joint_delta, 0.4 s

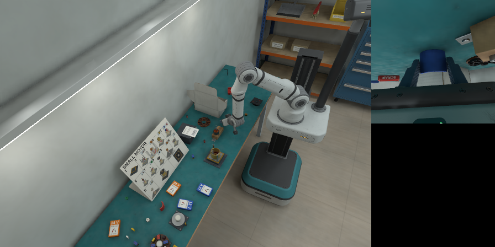R joints 57 49 134 -109 48 3, 147 -417 26, -47 -57 -68, 77 -64 0, 49. Torso joints 545. Base. Camera 1222 -24 1273, -55 -39 -74, -47 88 -11

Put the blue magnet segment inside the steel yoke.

R495495505505500500486 B500500500
